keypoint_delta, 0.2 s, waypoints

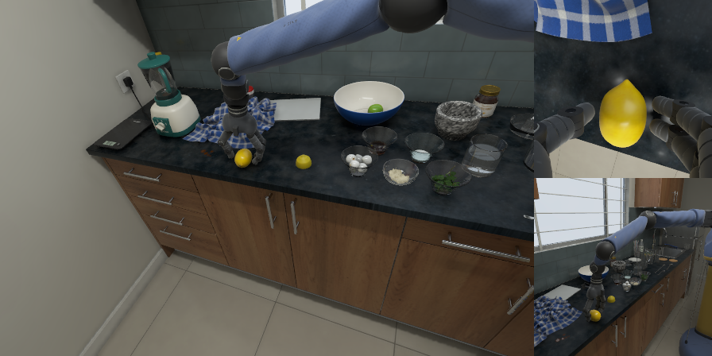R -167 601 809, -11 99 9, 97 12 -21, 68, tips 0 -46 177, 15 45 178, -15 45 178. Camera 641, -9 66 74, 99 14 0

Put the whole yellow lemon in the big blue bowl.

R500500500504500499495499501t500501500i500499500m500498500
